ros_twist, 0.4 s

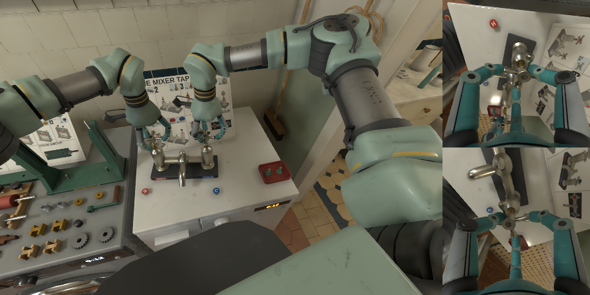R 531 -158 1039, 0 0 -100, 45 -89 0, 47, tips 0 -31 146, 28 15 146, -28 16 146. L 574 16 1038, 0 0 -100, 90 44 0, 47, tips 0 31 146, 27 -15 146, -28 -16 146. Base. Head -22 49. Camera 101 -31 1484, 61 -25 -75, -38 -93 0

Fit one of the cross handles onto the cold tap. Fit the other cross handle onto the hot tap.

right_twist: {linear: {x: -0.001, y: -0.002, z: -0.022}, angular: {x: -0.01, y: -0.02, z: 0.02}}
right_gripper: {position: 0.032}
right_thumb: {thumb_x: 0.000, thumb_y: 0.003, thumb_z: -0.002}
right_index: {index_x: -0.003, index_y: -0.001, index_z: -0.003}
right_middle: {middle_x: 0.003, middle_y: -0.003, middle_z: 0.000}
left_twist: {linear: {x: -0.002, y: 0.000, z: -0.022}, angular: {x: 0.00, y: 0.00, z: 0.00}}
left_gripper: {position: 0.032}
left_thumb: {thumb_x: 0.000, thumb_y: 0.000, thumb_z: 0.000}
left_index: {index_x: -0.003, index_y: 0.000, index_z: 0.000}
left_middle: {middle_x: 0.000, middle_y: 0.000, middle_z: 0.000}
cmd_vel: {linear: {x: 0.000, y: 0.000}, angular: {z: 0.000}}
head: {pan: 0.00, tilt: 0.00}
